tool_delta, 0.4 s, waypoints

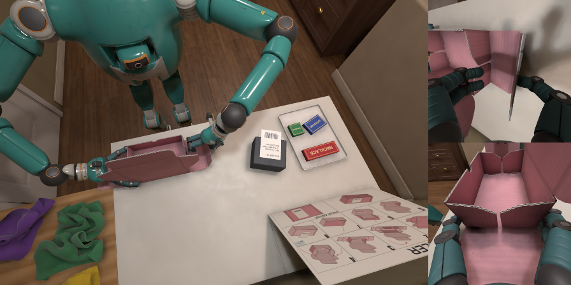R -316 723 181, 85 46 25, 28 1 -96, 126, tips 0 -76 145, 12 76 145, -12 76 145. L -52 687 239, -46 88 -10, 86 47 18, 48, tips 0 33 129, 12 -32 131, -12 -32 130. Base. Camera 751, 0 93 36, 100 0 0

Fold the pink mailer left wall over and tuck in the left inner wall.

R500500501500500500494t500516505i500491503m500489504 L500441496489500500501t500500501i500499500m500500500
